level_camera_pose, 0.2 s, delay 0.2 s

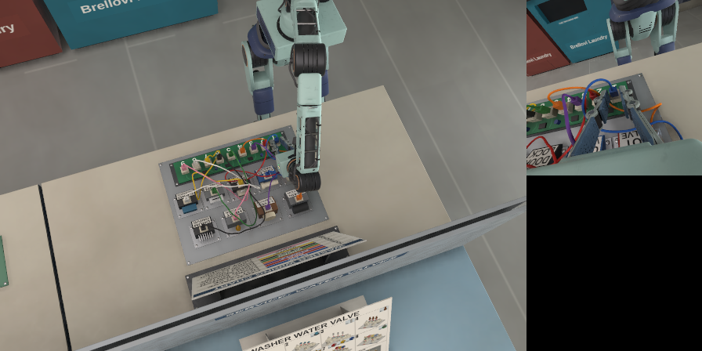R 104 1493 712, -26 62 74, 95 1 33, 24. Base. Camera 1550, 3 93 37, 100 -3 0
R526873428474562574595501533024 B500500500

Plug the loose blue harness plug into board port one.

R527866423474563573594501533024
